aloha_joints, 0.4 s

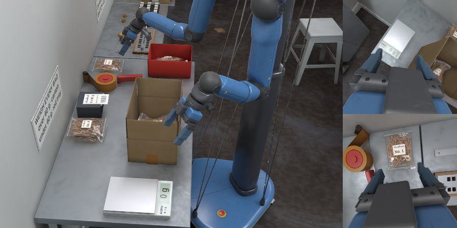R joints 59 4 90 19 -71 -41, 382 -585 926, 47 -18 -87, -35 -94 0, 94. L joints 21 -11 136 11 -92 -16, 441 303 1103, 57 1 -82, 1 -100 0, 94. Torso joints 829. Base. Camera 859 1324 2112, -28 -71 -64, -93 36 2
[0.359, -0.184, 2.380, 0.198, -1.614, -0.285, 1.00, 1.030, 0.075, 1.568, 0.334, -1.237, -0.713, 1.00, 0.829, 0.000, 0.000, 0.000]

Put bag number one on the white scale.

[0.356, -0.185, 2.381, 0.196, -1.614, -0.283, 1.00, 1.035, 0.068, 1.493, 0.347, -1.161, -0.747, 1.00, 0.829, 0.000, 0.000, 0.000]
